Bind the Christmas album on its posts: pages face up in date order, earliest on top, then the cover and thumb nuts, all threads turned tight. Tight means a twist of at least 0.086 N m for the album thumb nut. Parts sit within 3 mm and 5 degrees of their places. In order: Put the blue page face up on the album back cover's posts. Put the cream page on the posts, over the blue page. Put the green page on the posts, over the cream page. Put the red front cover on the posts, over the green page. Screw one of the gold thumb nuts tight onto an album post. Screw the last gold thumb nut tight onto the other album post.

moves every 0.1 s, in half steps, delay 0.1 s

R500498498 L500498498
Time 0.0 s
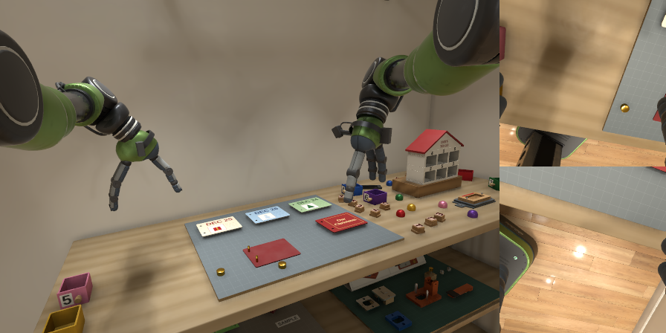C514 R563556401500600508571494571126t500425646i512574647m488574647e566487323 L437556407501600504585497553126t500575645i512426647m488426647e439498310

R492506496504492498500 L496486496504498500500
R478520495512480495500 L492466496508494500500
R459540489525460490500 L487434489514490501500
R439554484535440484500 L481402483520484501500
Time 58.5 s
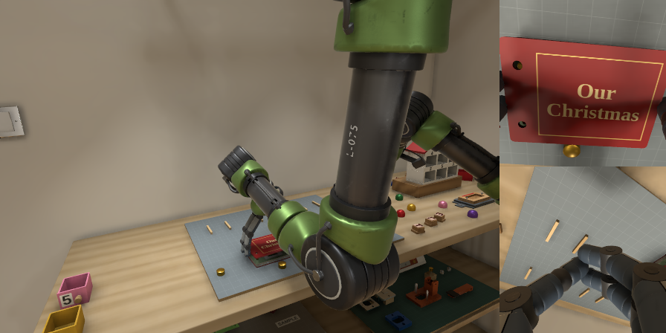C514 R579568431474593526448510415000t500496644i512505646m488505646e649562365 L509598419501600503592498539126t500574645i512430647m488430646e533562337

L502512496
hold
L500504498
hold
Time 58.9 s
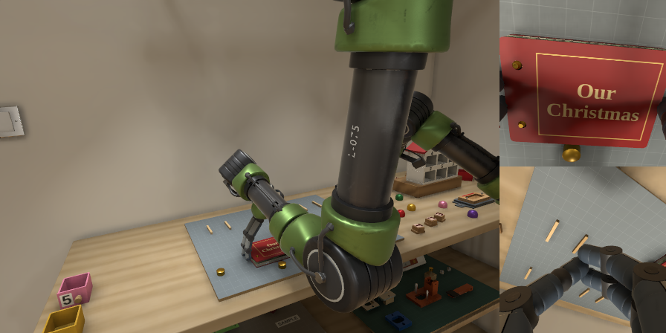C514 R579568431474593526448510415000t500496644i512505646m488505646e649562365 L509600419501600502592498539126t500574645i512430647m488430646e534562336

L498500500
L500500502
L502500500
Lt500495502i500503501
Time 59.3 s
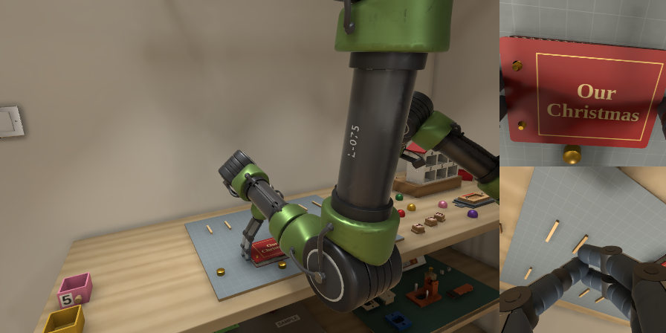C514 R579568431474593526448510415000t500496644i512505646m488505646e649562365 L509601419501600502592498539126t500574645i512430647m488431646e534562337

L502500498
hold
hold
L500496498
L500494498
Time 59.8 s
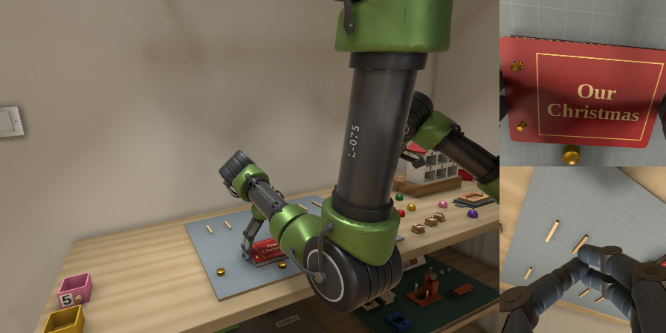C514 R579568431474593526448510415000t500496644i512505646m488505646e649562365 L509601419501600502592498539126t500574645i512430647m488431646e534562336

hold
L502498496
hold
L500500496
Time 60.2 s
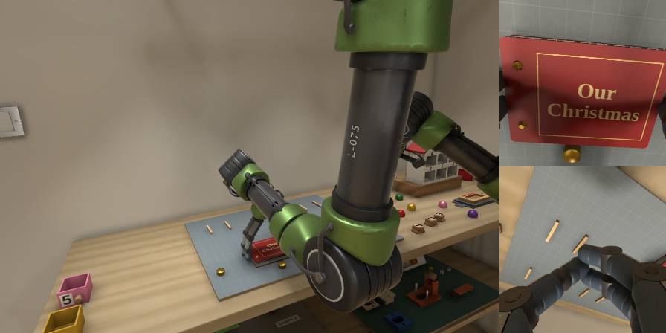C514 R579568431474593526448510415000t500496644i512505646m488505646e649562365 L509601418501600503592498539126t500574645i512430647m488431646e534562336

L498500498
L498500500
hold
L500498502
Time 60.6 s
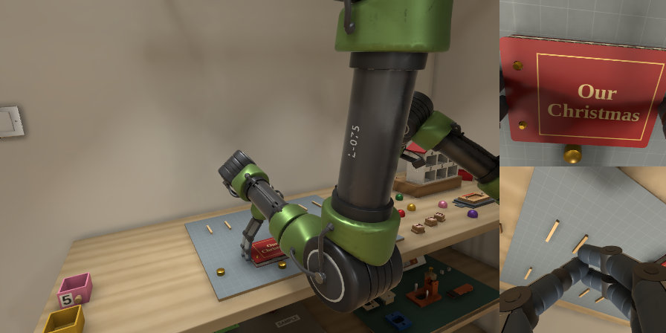C514 R579568431474593526448510415000t500496644i512505646m488505646e649562365 L509601419501600502592498539126t500574645i512430647m488431646e534562336

hold
L502498502
L504500500
hold
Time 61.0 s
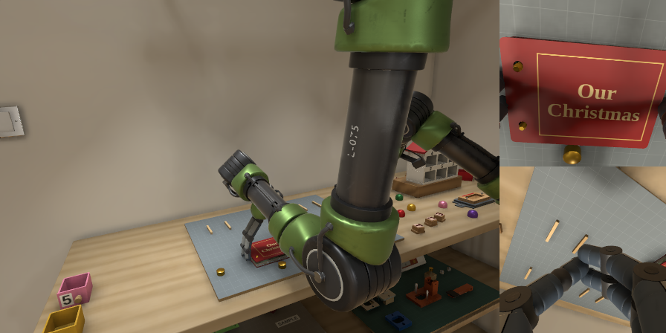C514 R579568431474593526448510415000t500496644i512505646m488505646e649562365 L509601419501600502592498539126t500574645i512430647m488431646e534562337

L504500498
hold
L504498496
hold
L502500496
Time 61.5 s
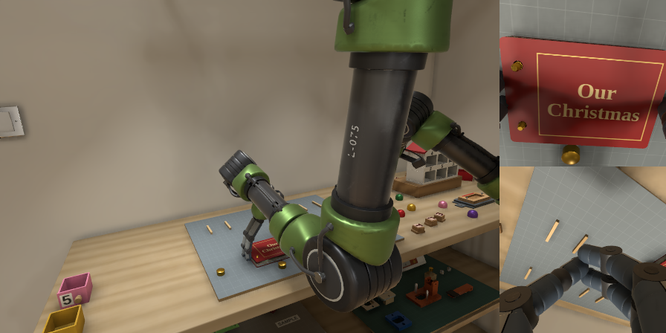C514 R579568431474593526448510415000t500496644i512505646m488505646e649562365 L509601419501600502592499539126t500574645i512430647m488431646e534562336

L500500496
L498500496
hold
hold
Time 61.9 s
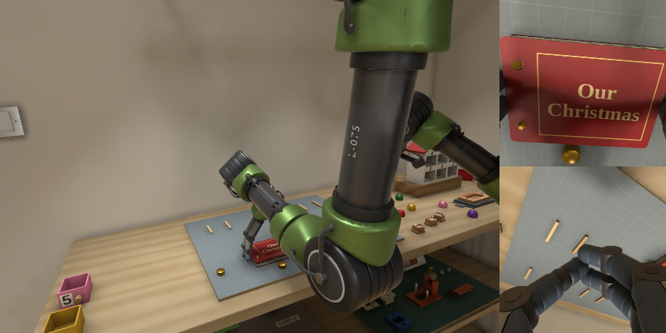C514 R579568431474593526448510415000t500496644i512505646m488505646e649562365 L509601418501600503592498539126t500574645i512430647m488431646e534562336

L500500500
hold
hold
hold
Lt500497501i500501500m500503501
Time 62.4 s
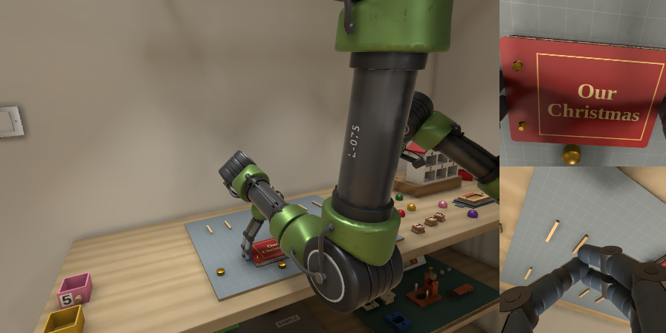C514 R579568431474593526448510415000t500496644i512505646m488505646e649562365 L509601419501600502592498539126t500575645i512430647m488431646e534562336

Lt500499500i500500501m500500501
Lt500502500i500498500m500498500
Lt500503499i500497500m500497500
Lt500504499i500496499m500497500
Lt500504498i500495498m500493498
Lt500502499i500496498
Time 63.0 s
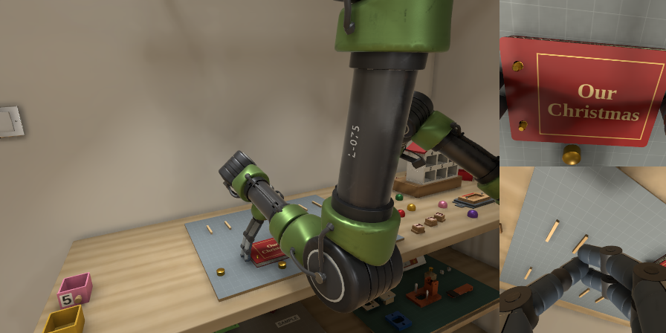C514 R579568431474593526448510415000t500496644i512505646m488505646e649562365 L509601419501600502592498539126t500578644i512426647m488427646e534562336

hold
hold
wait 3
R500496498 L502496500
R500490498e500490500 L502490500e500490500
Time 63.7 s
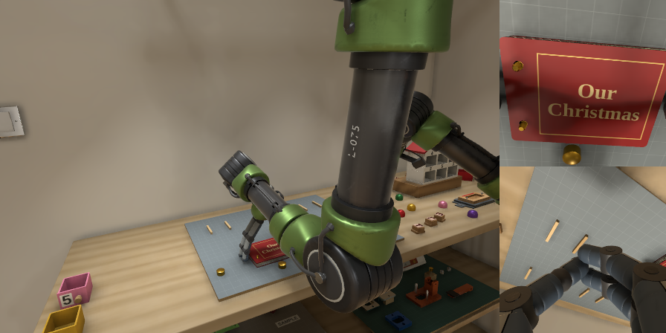C514 R579568431474593526448510415000t500496644i512505646m488505646e649562365 L509601419501600502592498539126t500580643i512422645m488422644e534562336

R502478498e500478500 L502478500e500478500
R502464498e500464500 L500464498e500464500
R502452498e498454500 L500452498e500454500
R502442498e496448502 L500442498e500448502
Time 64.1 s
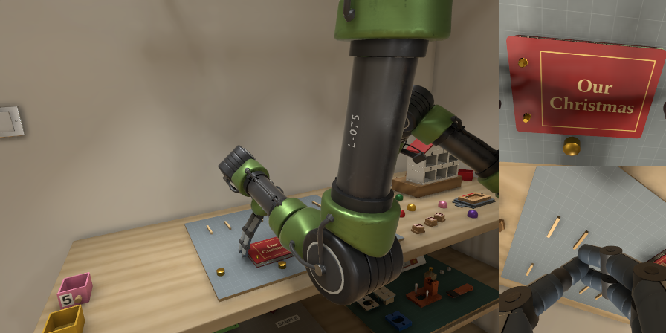C514 R579564431474593526448510415000t500496644i512505646m488505646e649560365 L509597419501600502592498539126t500580643i512422645m488422644e534559336

R500434498e492446503 L502434498e498446502
R500438500e494446504 L502438498e498446502
R500442498e496446502 L502442498e500446502
R502446498e500446500 L500446498e500446502
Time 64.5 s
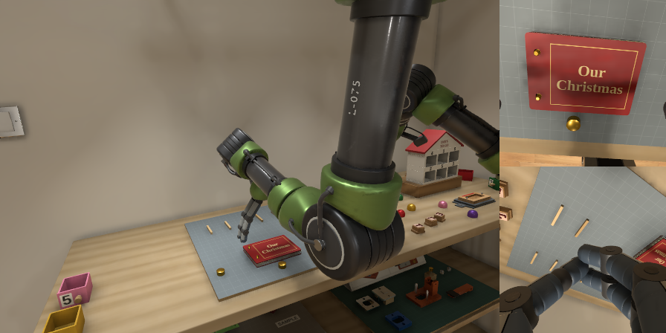C514 R579552431474593526449510415000t500496644i512505646m488505646e648549366 L509586419501600503592498539126t500580643i512422645m488422644e534548337

R502446498e500446500 L500444498e500446502
R502444498e500446500 L500444498e500446502
R502446498e500446500 L502446498e500446500
R502446498e500446500 L502446500e500446500
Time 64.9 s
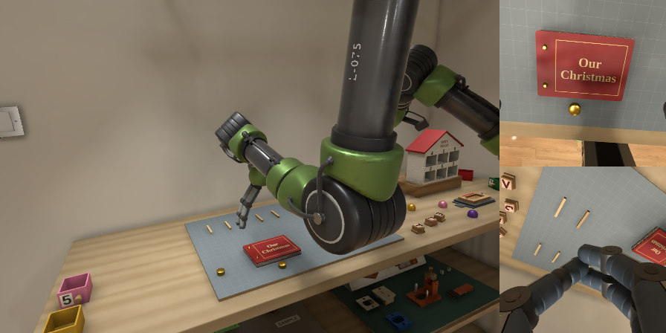C514 R579543431474593526448510415000t500496644i512505646m488505646e648539366 L509576419501600503592498539126t500580643i512422645m488422644e534539337

R502446498e500446500 L502444498e500446502
R500444498e498446500 L500444498e500446502
R500444498e498446500 L500444498e500446502
R500446498e500446500 L500446498e500446500
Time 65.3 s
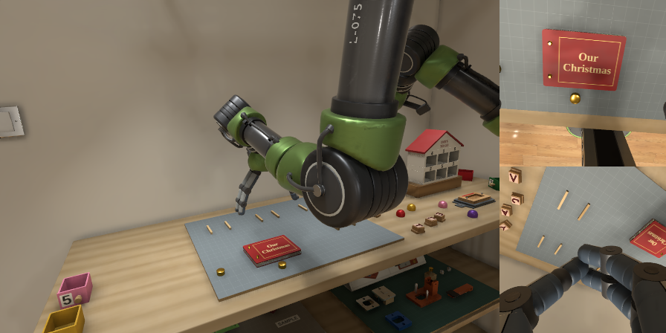C514 R579534431474593526448510415000t500496644i512505646m488505646e648530366 L509567419501600502592498539126t500580643i512422645m488422644e534530337

R502448498e500446500 L502448498e500446500
R502448498e500446500 L502446498e500446500
R502448498e500446500 L502448498e500446500
R502446498e500446500 L502446500e500446502
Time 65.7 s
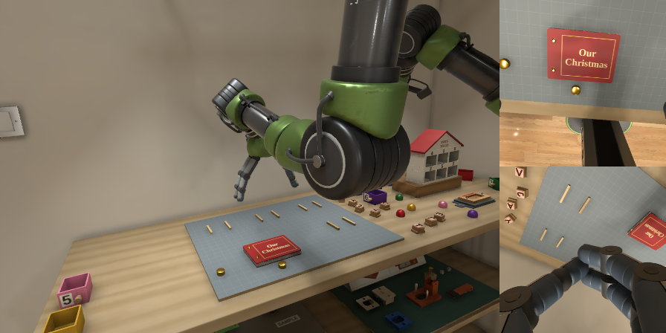C514 R579525431474593526448510415000t500496644i512505646m488505646e648521366 L509558419501600502592498539126t500580643i512422645m488422644e534521337

R502446498e500446500 L500446498e500446502
R500450498e502446498 L500450498e500446500
R500460498e506448496 L500460498e500448498
R500474498e506462496 L502472498e500462498
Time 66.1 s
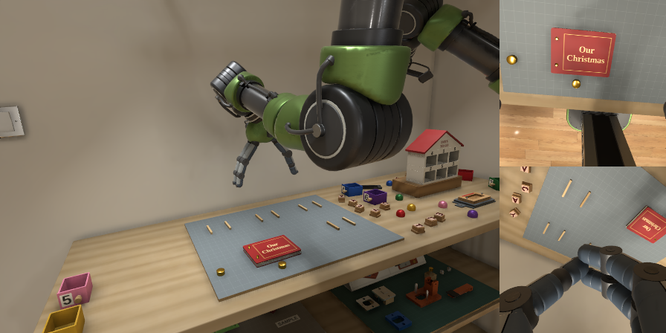C514 R579518431474593526448510415000t500496644i512505646m488505646e648514365 L509551419501600503592498539126t500580643i512422645m488422644e534514337

R502486498
hold
hold
hold
L502512494504500502500t500493503i500507502m500505503
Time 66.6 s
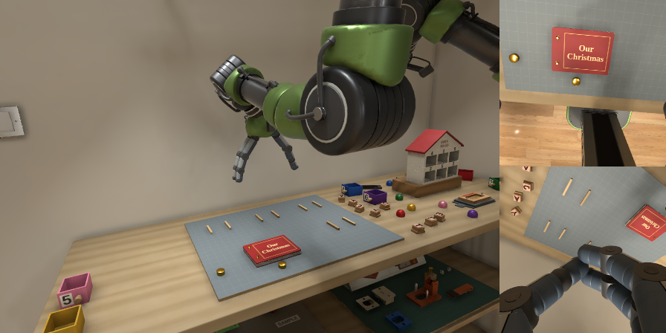C514 R579516431474593526448510415000t500496644i512505646m488505646e649510365 L509549419501600502592498539126t500580643i512422645m488422644e534509336

L505532490508498502500t500487503i500513502m500512503
L507564480514494505500t500488502m500512502
L510588475518490505500t500488500i500513500m500511500
L512610467522488507500t500489500i500511500m500510500
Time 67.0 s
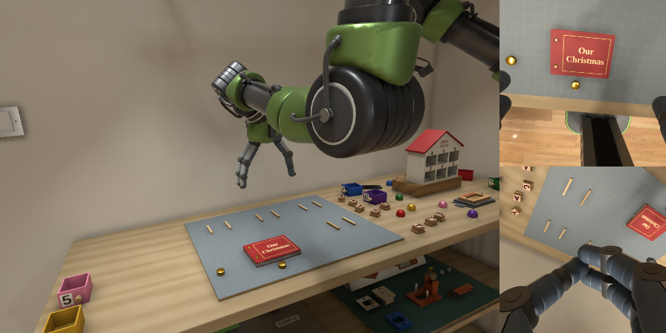C514 R579516431474593526448510415000t500496644i512505646m488505646e649510365 L510555417499600507591498541116t500567646i512435647m488434647e537510330

L514622461522486507500t500489500i500511500m500511500
L519628453522484505500t500489500i500512500m500511500
L521626447518480503500t500489500i500511500m500511500
L522608443512478501500t500489500i500511500m500511500
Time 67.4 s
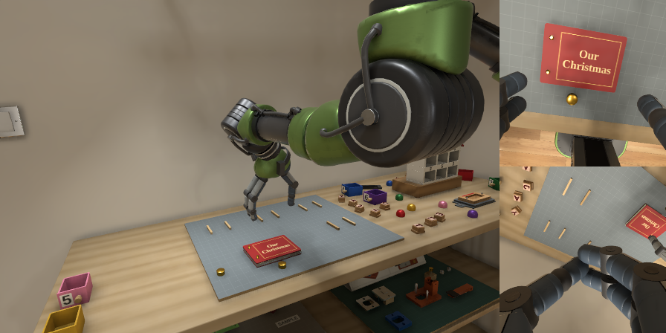C514 R579515431474593526448510415000t500496644i512505646m488505646e649510365 L512576411495598519588495548089t500554646i512449647m488446647e545510318

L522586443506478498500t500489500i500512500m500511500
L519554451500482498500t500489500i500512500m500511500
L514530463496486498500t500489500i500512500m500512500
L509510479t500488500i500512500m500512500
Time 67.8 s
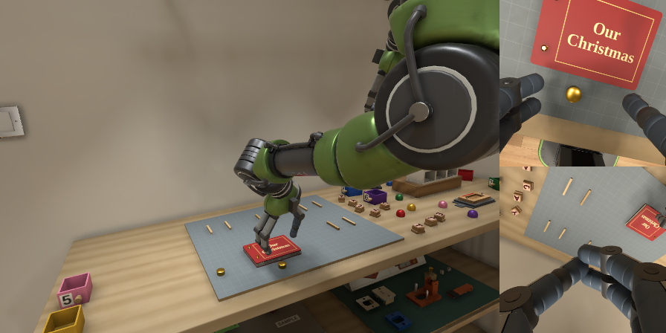C514 R579515431474593526448510415000t500496644i512505646m488505646e649510365 L515590403493598521581493558062t500540646i512463647m488459647e549508311

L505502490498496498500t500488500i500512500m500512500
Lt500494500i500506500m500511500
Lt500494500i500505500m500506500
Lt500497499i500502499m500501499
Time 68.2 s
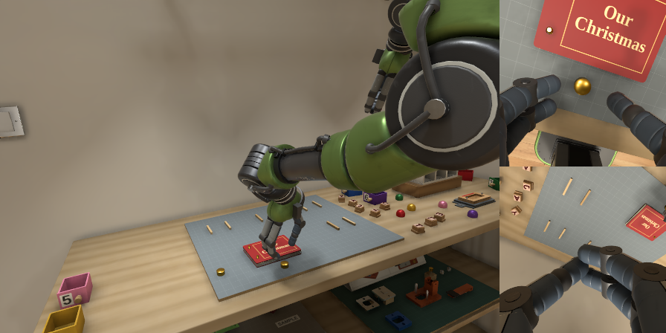C514 R579515431474593526448510415000t500496644i512505646m488505646e649510365 L516591401494598520580493560038t500529646i512474647m488473647e549508311

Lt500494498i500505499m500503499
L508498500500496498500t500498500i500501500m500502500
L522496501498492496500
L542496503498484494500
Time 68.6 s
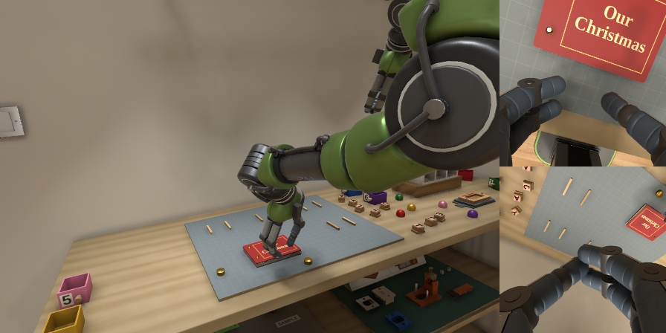C514 R579515431474593526448510415000t500496644i512505646m488505646e649510365 L517591401494598520579493561031t500524645i512477646m488475646e549508310

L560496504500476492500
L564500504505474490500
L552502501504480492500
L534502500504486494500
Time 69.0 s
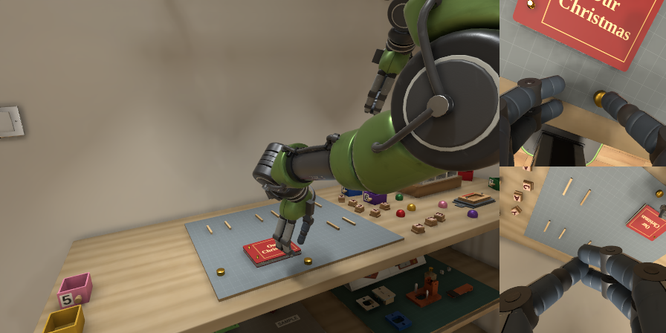C514 R579515431474593526448510415000t500496644i512505646m488505646e649510365 L526590402496598519570489571032t500525646i512477647m488476647e549507305

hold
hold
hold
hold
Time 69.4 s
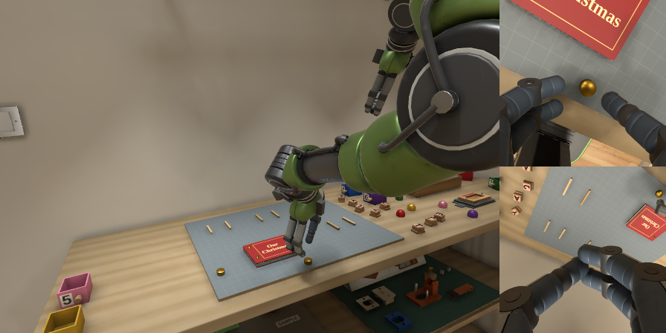C514 R579515431474593526448510415000t500496644i512505646m488505646e649510365 L529591402497598520567487573032t500525646i512477647m488476647e549507303

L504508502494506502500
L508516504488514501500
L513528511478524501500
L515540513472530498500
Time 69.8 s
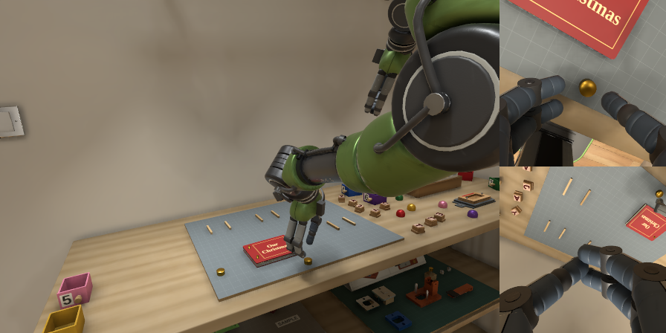C514 R579515431474593527448510415000t500496644i512505646m488505646e649510365 L529592403497599516570490571032t500525646i512477647m488476647e546508307

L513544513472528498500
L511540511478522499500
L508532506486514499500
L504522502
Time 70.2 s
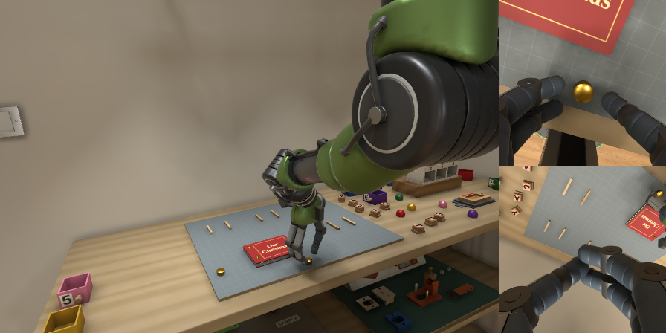C514 R579515432474593526448510415000t500496644i512505646m488505646e649510365 L531600405499600502580499560032t500525646i512477647m488476647e542510318

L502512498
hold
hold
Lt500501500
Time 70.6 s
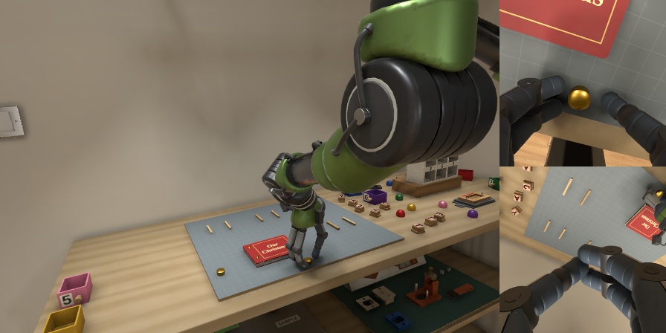C514 R579515431474593527448510415000t500496644i512505646m488505646e649510365 L532601405500600501581500559031t500525646i512477647m488476647e541510320

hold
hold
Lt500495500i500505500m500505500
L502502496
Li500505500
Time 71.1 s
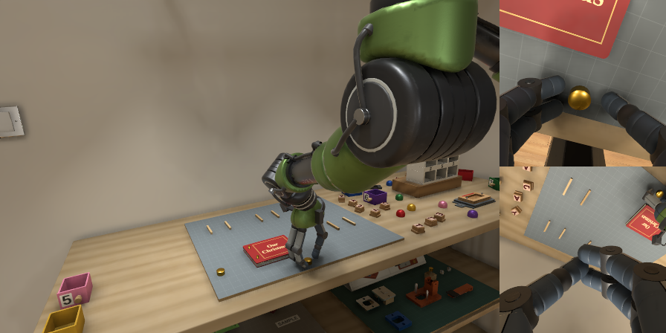C514 R579515431474593526448510415000t500496644i512505646m488505646e649510365 L532601405500600500581500559030t500524646i512478647m488476647e541510320

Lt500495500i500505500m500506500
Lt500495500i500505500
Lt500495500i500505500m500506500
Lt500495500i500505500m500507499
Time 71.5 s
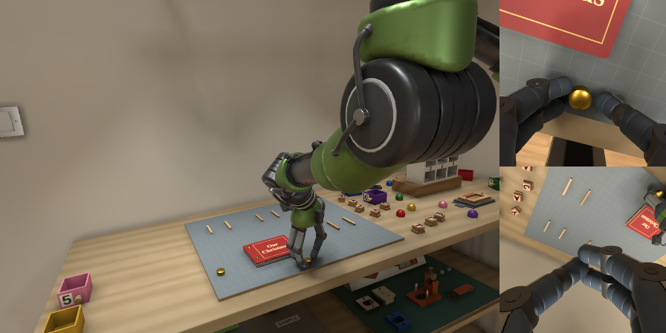C514 R579515431474593526448510415000t500496644i512505646m488505646e649510365 L532601405499600500581501558020t500518646i512484647m488477647e541510320

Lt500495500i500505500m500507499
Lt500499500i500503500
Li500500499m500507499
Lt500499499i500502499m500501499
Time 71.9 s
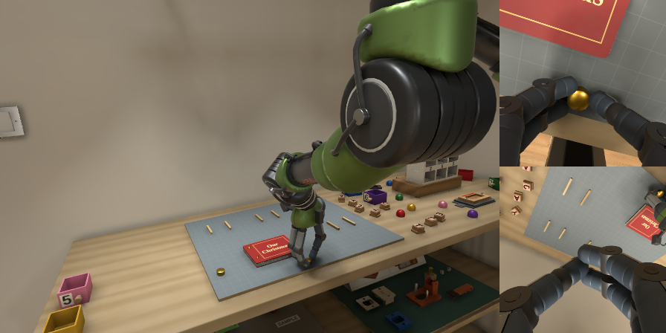C514 R579515431474593526448510415000t500496644i512505646m488505646e649510365 L532601405499600500581500558013t500514646i512487647m488482647e541510319

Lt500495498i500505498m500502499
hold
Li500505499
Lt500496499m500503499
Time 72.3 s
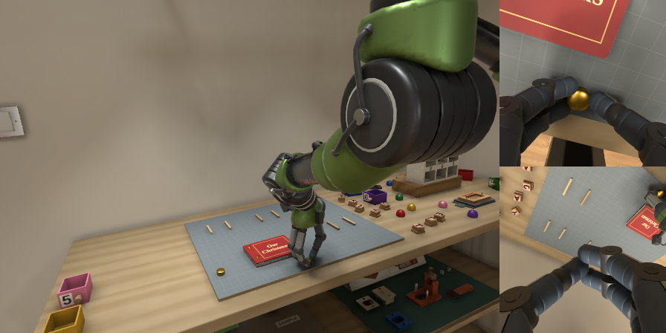C514 R579515431474593526448510415000t500496644i512505646m488505646e649510365 L532601405500600500581500559012t500514645i512488646m488483646e541510319

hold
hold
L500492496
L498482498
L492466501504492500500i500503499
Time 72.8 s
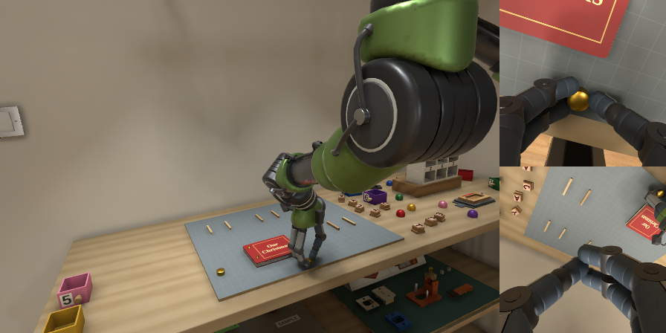C514 R579515431474593526448510415000t500496644i512505646m488505646e649510365 L532601405500600500581500558011t500514645i512488647m488483646e542510319

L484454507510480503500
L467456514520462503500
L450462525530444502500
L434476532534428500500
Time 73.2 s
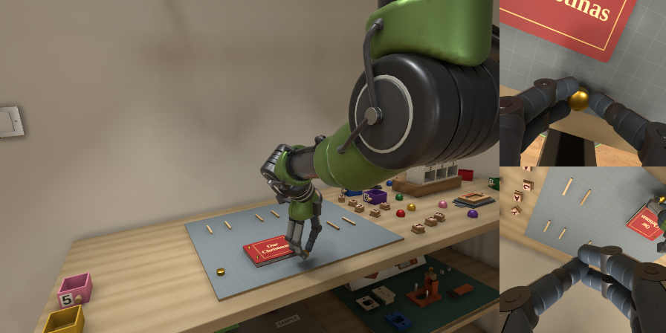C514 R579515431474593526448510415000t500496644i512505646m488505646e649510365 L528594407498600507572497569011t500513645i512488647m488483646e544509314

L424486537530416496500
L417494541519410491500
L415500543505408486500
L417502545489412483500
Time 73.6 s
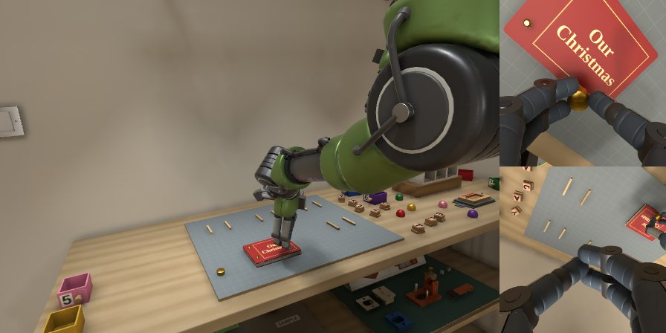C514 R579515431474593527448510415000t500496644i512505646m488505646e649510365 L517592412495598519538484591011t500513645i512488647m488483646e546509312

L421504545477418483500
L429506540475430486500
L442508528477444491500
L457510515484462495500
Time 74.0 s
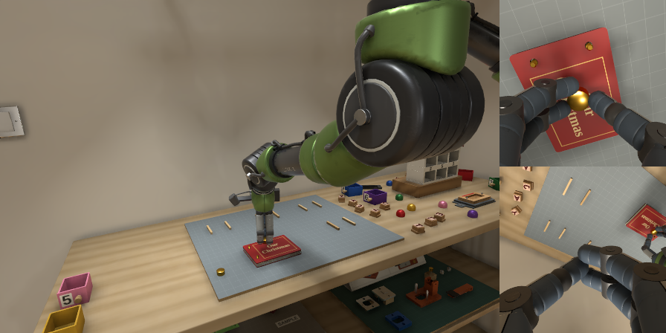C514 R579515432474593526448510415000t500496644i512505646m488505646e649510365 L502594420498600506487494599011t500513645i512488647m488483646e539510327

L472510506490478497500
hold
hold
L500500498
